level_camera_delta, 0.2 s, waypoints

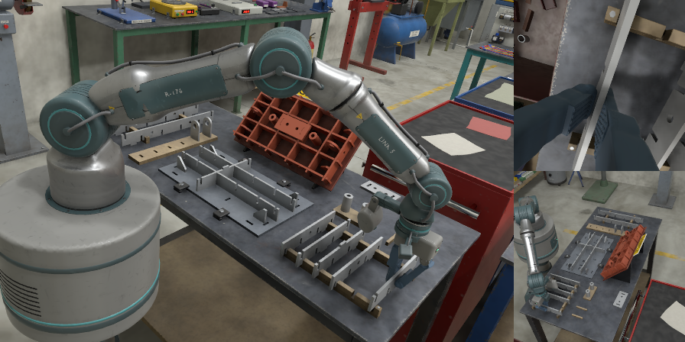R 386 656 743, 0 100 0, -74 0 68, 5. Base. Camera 692, 6 49 87, 99 -12 0

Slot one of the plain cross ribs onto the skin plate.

R495455503500500500495 B500500500
